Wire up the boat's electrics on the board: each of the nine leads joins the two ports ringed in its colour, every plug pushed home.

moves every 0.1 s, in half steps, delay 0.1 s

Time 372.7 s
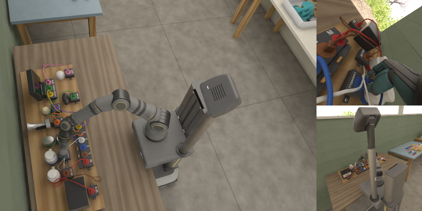C560 R430873360479598501498500400002t509530603i516551605m506537553e501786406

R503502507486500499500t507527487i503472485e498508518
R503506507486500499500i503471485
R503512505490500500500t508528486i504471484
R503516505490500500500
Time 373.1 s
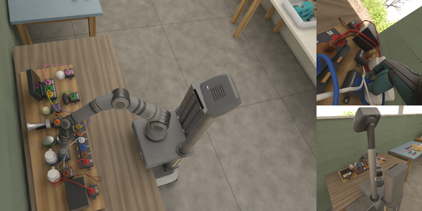C560 R430873361479598494498494400001t507531603i514550605m506537553e501787408

R504518507490500500500
R503518503494500499500
R504516501502500499500
R501516502498500500500
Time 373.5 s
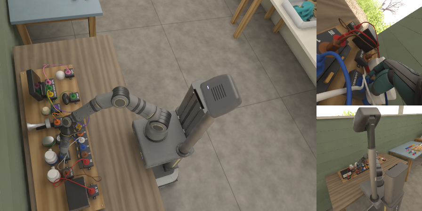C560 R430875361478597489498488401000t504531602i514550605m506538553e501789411

R499516504492500498500
R497518503497500497500
R496516499507500497500
R500516498511500498500
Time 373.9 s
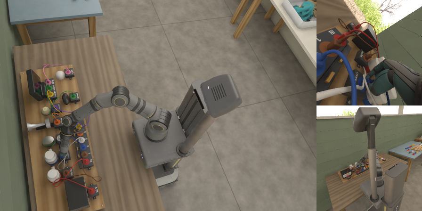C560 R430875361478597487497486401000t504532602i514549605m506538553e500790411

R502516499509500498500
R502510499
R500504500
hold
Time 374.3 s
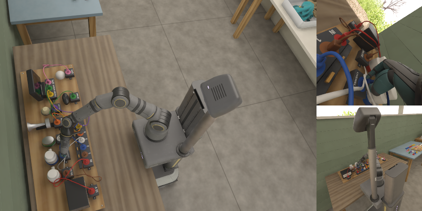C560 R430875361478597491497490401000t503531602i514549605m506537553e501789410

R498504500
hold
R500504500
hold
Rt512527487i505473485
R500500500t511518493i503482491m500500502
R500496500t510498500i500501499m500499503
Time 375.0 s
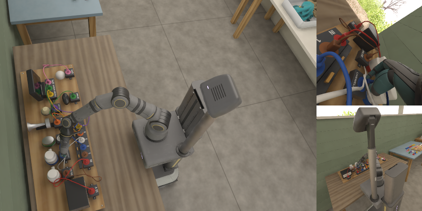C560 R430875361479597491497491400000t503531602i513549605m506537553e501788410

R500490500502500500500t509484502i499514501m500499507
R504476501504500501500t509482502i499517501
R511444505504500501500t507482501i500517501m500500505
R519412506504500499500t502491500i500507500m499501506
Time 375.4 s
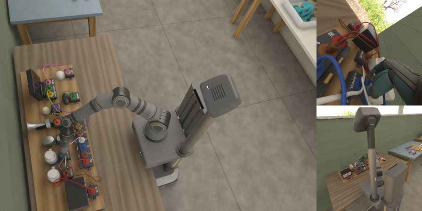C560 R431872361479597493497492400020t512517604i513562605m506536559e502787410

R528394511504500499500t500498500i500501500m500501503
R536390514506500499500
R547396517
R555400519504498499500
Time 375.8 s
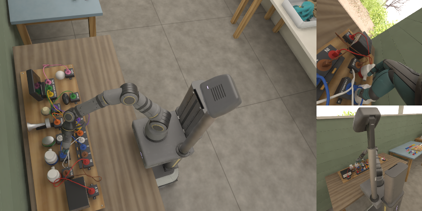C560 R436853363478598496497495400027t513512604i513566605m505537563e511775409

R561410520504498499500
R559422520507500497500
R551438518
R540454513504500499500
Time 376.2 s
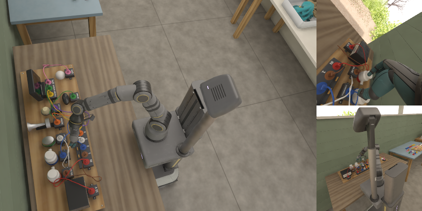C560 R447837367479598499497499400026t513513605i513566605m506537563e525764407

R522474509
hold
R500498500
hold
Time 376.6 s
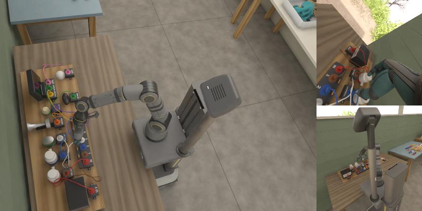C560 R451832369479598500498500400026t513513605i513566605m506537563e532760405

hold
hold
hold
hold
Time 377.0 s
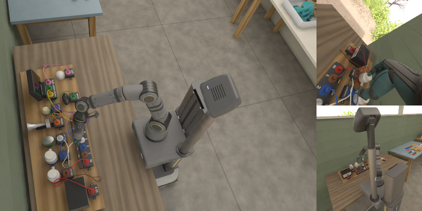C560 R451832368479598500498500400026t513513605i513566605m506537563e532760405

hold
hold
hold
hold
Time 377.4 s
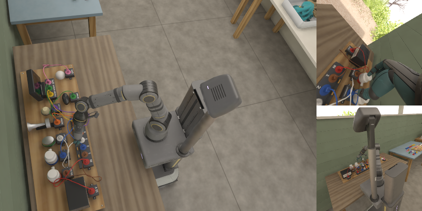C560 R451832368479598500498500400026t513513605i513566605m506537563e532760405

done
